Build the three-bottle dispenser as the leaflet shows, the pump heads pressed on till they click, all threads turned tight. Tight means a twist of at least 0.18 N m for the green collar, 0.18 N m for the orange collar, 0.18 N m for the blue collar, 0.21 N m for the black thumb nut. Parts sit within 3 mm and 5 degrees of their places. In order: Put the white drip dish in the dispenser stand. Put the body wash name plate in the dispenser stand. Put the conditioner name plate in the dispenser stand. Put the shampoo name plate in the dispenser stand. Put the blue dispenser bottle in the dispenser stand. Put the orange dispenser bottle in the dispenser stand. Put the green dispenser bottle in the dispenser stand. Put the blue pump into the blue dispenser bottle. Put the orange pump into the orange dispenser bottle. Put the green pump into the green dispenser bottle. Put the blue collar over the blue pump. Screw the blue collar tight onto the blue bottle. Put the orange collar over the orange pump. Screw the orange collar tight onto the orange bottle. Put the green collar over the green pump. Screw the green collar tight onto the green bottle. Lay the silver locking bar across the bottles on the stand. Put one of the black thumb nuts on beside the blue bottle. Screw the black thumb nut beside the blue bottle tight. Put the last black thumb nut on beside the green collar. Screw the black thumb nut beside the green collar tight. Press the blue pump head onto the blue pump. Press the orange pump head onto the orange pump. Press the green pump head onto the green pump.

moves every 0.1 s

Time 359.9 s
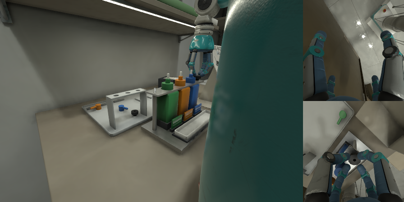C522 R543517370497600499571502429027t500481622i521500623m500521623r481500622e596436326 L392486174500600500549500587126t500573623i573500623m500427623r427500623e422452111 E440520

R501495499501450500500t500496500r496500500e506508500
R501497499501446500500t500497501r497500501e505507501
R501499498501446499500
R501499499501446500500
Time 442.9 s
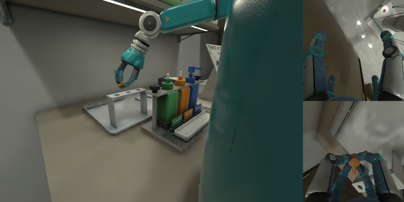C522 R474523363448586498560534428017t500486622i517500623m500517623r486500623e569462356 L392486174500600500549500587126t500573623i573500623m500427623r427500623e422452111 E440520

R545472487505479500500
R545474486505479494500
R545475485505479490500
R545475484505478487500
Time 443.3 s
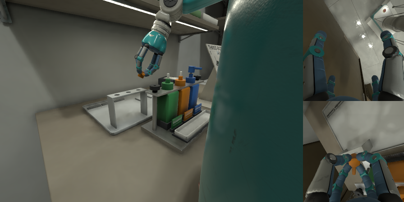C522 R494513357459591490582532453017t500486622i517500623m500517623r486500623e583446345 L392486174500600500549500587126t500573623i573500623m500427623r427500623e422452111 E440520

R545476484506478485500e517483478
R546477484507478484500e517486478
R545478484507479483500
R541483485508479482500
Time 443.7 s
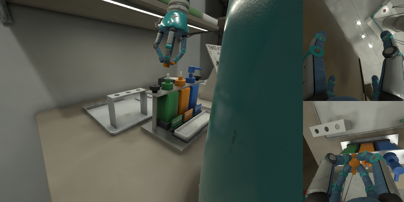C522 R514504351485598492598514485017t500486622i517500623m500517623r486500623e590439334 L392486174500600500549500587126t500573623i573500623m500427623r427500623e422452111 E440520

R534489487508480482500
R522500492505486487500
R511508497503493493500
R504508499501497497500
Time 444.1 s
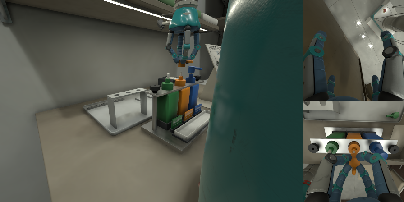C522 R523505348501600499600499504017t500486622i517500623m500517623r486500623e592437331 L392486174500600500549500587126t500573623i573500623m500427623r427500623e422452111 E440520

hold
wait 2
R500500500
R499502499502500501500
R499503499
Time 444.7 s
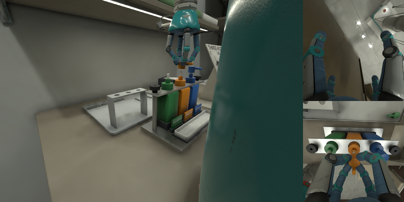C522 R523506348501600500600499504017t500486622i517500623m500517623r486500623e592437332 L392486174500600500549500587126t500573623i573500623m500427623r427500623e422452111 E440520

R500503500
R501504500
R500504500
R500503500
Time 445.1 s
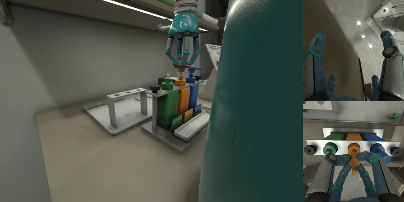C522 R523508348501600500600499504017t500486622i517500623m500517623r486500623e591437332 L392486174500600500549500587126t500573623i573500623m500427623r427500623e422452111 E440520

hold
hold
R501502500t500515491i476501485m500476485r524501485
R501505500t500525482i463501470m500463469r537501469
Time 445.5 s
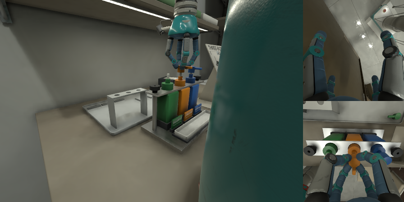C522 R523509348500600500600500504017t500486622i517500622m500516622r486500623e591437332 L392486174500600500549500587126t500573623i573500623m500427623r427500623e422452111 E440520

R501507500t500532472i456500454m500457453r543500453
R501508500m500457453r543500452
R501509500500500500500t500532472m500457454
R501511500m500457455r543500453
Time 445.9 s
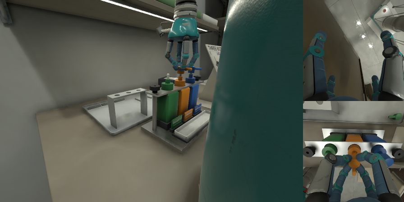C521 R523510348500600501600500505015t500487621i516500621m500515621r487500622e591437333 L392487174500600500549500587126t500573623i573500623m500427623r427500623e422452111 E440520

R501512500m500457456r543500452
R501513500
hold
hold
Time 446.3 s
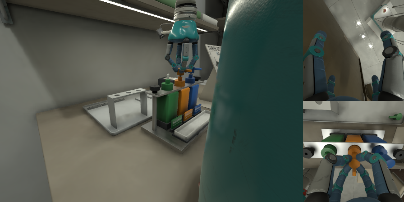C521 R522511348500600502600500504015t500487621i516500621m500516621r487500622e591437333 L392487174500600500549500587126t500573623i573500623m500427623r427500623e422452112 E440520

R501507500
R501503500
R501500500
R501498500
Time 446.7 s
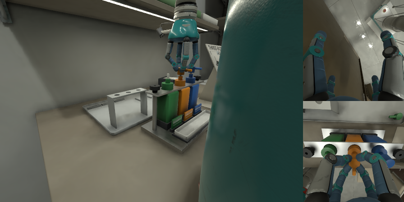C522 R523511348500600501600500505015t500487621i516500621m500516621r487500622e591437332 L392486174500600500549500587126t500573623i573500623m500427623r427500623e422452111 E440520

R501497500
hold
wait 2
Rt500518488i472500482m500472482r528500480
Rt500499500i499500500m500499500r501500500
